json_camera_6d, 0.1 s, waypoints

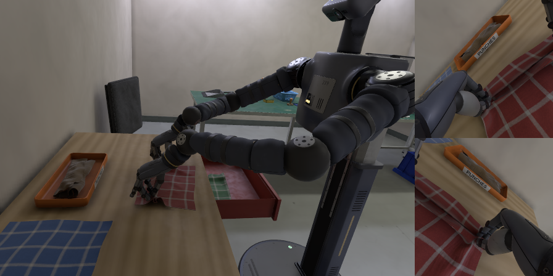R -185 95 978, -13 93 35, -98 -7 -17, 0, tips 16 37 125, 22 51 126, 4 52 126, -13 47 122, -27 49 110. L -178 171 778, -13 92 36, 99 15 -2, 0, tips 15 -39 124, 21 -46 124, 3 -49 127, -12 -47 122, -28 -90 109. Base. Camera 1279, 9 -93 -36
{"right": {"position": [-0.185, 0.095, 0.978], "rotation": [0.134, 0.368, -0.920, -0.983, -0.070, -0.171], "gripper": 0.000, "thumb": [0.016, 0.037, 0.125], "index": [0.022, 0.051, 0.126], "middle": [0.004, 0.052, 0.126], "ring": [-0.013, 0.047, 0.122], "little": [-0.027, 0.049, 0.110]}, "left": {"position": [-0.178, 0.171, 0.778], "rotation": [0.073, -0.352, 0.933, 0.989, 0.146, -0.022], "gripper": 0.000, "thumb": [0.015, -0.039, 0.124], "index": [0.021, -0.046, 0.124], "middle": [0.003, -0.049, 0.127], "ring": [-0.012, -0.047, 0.122], "little": [-0.028, -0.090, 0.109]}, "base": [0.000, 0.000, 0.000]}

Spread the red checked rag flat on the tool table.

{"right": {"position": [-0.179, 0.083, 0.973], "rotation": [0.135, 0.369, -0.920, -0.981, -0.079, -0.175], "gripper": 0.000, "thumb": [0.016, 0.053, 0.119], "index": [0.020, 0.041, 0.122], "middle": [0.004, 0.047, 0.123], "ring": [-0.013, 0.047, 0.122], "little": [-0.027, 0.049, 0.110]}, "left": {"position": [-0.172, 0.160, 0.775], "rotation": [0.074, -0.354, 0.932, 0.988, 0.156, -0.019], "gripper": 0.000, "thumb": [0.017, -0.055, 0.118], "index": [0.020, -0.039, 0.121], "middle": [0.004, -0.043, 0.123], "ring": [-0.012, -0.048, 0.122], "little": [-0.028, -0.091, 0.109]}, "base": [0.000, 0.000, 0.000]}
